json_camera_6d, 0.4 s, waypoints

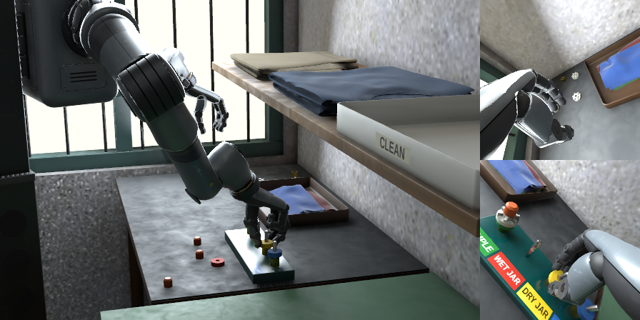R 58 173 1607, 3 96 26, 87 -15 48, 18, tips 17 26 124, 25 60 124, 6 62 124, -14 43 56. L -82 -93 2091, 5 96 27, -89 17 -41, 35, tips 17 -21 124, 26 -72 125, 6 -73 124, -15 -73 121. Base. Camera 633, -1 -97 -26
{"right": {"position": [0.058, 0.173, 1.607], "rotation": [-0.500, -0.213, 0.839, 0.866, -0.154, 0.476], "gripper": 0.018, "thumb": [0.017, 0.026, 0.124], "index": [0.025, 0.060, 0.124], "middle": [0.006, 0.062, 0.124], "ring": [-0.014, 0.043, 0.056]}, "left": {"position": [-0.082, -0.093, 2.091], "rotation": [0.444, 0.219, -0.869, -0.894, 0.167, -0.415], "gripper": 0.035, "thumb": [0.017, -0.021, 0.124], "index": [0.026, -0.072, 0.125], "middle": [0.006, -0.073, 0.124], "ring": [-0.015, -0.073, 0.121]}, "base": [0.000, 0.000, 0.000]}

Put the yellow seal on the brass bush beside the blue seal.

{"right": {"position": [0.058, 0.183, 1.607], "rotation": [-0.500, -0.217, 0.838, 0.866, -0.148, 0.478], "gripper": 0.003, "thumb": [0.018, 0.039, 0.120], "index": [0.024, 0.055, 0.123], "middle": [0.006, 0.057, 0.122], "ring": [-0.014, 0.043, 0.056]}, "left": {"position": [-0.082, -0.092, 2.091], "rotation": [0.444, 0.219, -0.869, -0.894, 0.167, -0.415], "gripper": 0.035, "thumb": [0.017, -0.021, 0.124], "index": [0.026, -0.072, 0.125], "middle": [0.006, -0.072, 0.124], "ring": [-0.015, -0.073, 0.121]}, "base": [0.000, 0.000, 0.000]}
